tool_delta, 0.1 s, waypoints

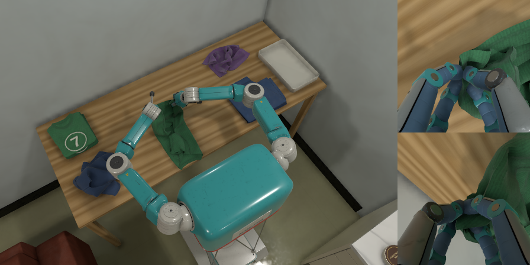R -119 1425 951, -40 83 39, -72 -2 -69, 2, tips 0 -5 123, 7 0 121, 0 11 118, -10 0 123. L -252 1420 884, -16 83 53, 74 -25 62, 0, tips 0 7 123, 8 0 124, 0 -7 123, -11 0 120. Base. Camera 2351, 0 88 47, 100 0 0

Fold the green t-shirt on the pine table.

R504502496500502502498t500533469i464500461m500469472r541500455 L495499496501499502499t500466468i458500452m500542452r536500465 B501500500
